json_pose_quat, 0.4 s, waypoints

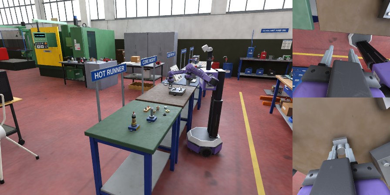R 541 -287 36, 0 0 -100, -74 67 0, 27. L 349 333 231, 0 0 -100, -41 -91 0, 50. Base. Camera 631 2432 763, 10 -94 -32, -99 -11 0
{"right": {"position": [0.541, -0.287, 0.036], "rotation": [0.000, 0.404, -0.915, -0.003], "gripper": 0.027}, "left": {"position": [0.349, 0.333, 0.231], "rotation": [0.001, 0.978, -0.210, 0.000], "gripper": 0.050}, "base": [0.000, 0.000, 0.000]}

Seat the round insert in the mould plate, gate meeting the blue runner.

{"right": {"position": [0.538, -0.262, 0.104], "rotation": [0.002, 0.288, -0.958, -0.001], "gripper": 0.000}, "left": {"position": [0.350, 0.333, 0.231]}}
